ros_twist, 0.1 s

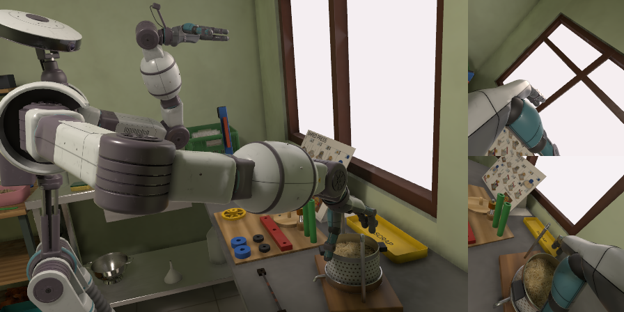R 680 -520 123, 0 -2 -100, 95 31 -1, 119, tips 22 -28 145, 30 157 133, 6 152 140. L 611 95 720, 71 -68 -17, -69 -72 3, 119, tips 21 14 152, 30 -130 154, 6 -130 154. Base. Camera 109 -1245 631, 35 90 -26, 92 -38 -11

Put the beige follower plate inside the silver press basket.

right_twist: {linear: {x: 0.000, y: -0.004, z: 0.101}, angular: {x: 0.00, y: 0.00, z: 0.00}}
right_gripper: {position: 0.119}
right_thumb: {thumb_x: -0.014, thumb_y: 0.007, thumb_z: -0.002}
right_index: {index_x: 0.001, index_y: -0.016, index_z: 0.014}
right_middle: {middle_x: 0.000, middle_y: -0.009, middle_z: 0.008}
left_twist: {linear: {x: 0.000, y: 0.000, z: 0.000}, angular: {x: 0.00, y: 0.00, z: 0.00}}
left_gripper: {position: 0.119}
left_thumb: {thumb_x: 0.000, thumb_y: 0.000, thumb_z: 0.000}
left_index: {index_x: 0.000, index_y: 0.000, index_z: 0.000}
left_middle: {middle_x: 0.000, middle_y: 0.000, middle_z: 0.000}
cmd_vel: {linear: {x: 0.000, y: 0.000}, angular: {z: 0.00}}
